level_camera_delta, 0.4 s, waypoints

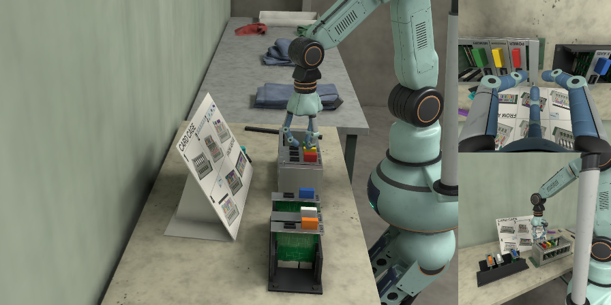R 214 606 1373, 4 100 -2, -56 1 -83, 27, tips 0 -22 146, 19 12 146, -18 11 145. Base. Camera 1668, 0 42 91, 100 -1 0

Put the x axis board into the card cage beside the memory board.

R480518337503502505503t500499500i502500501m498501501 B500500500
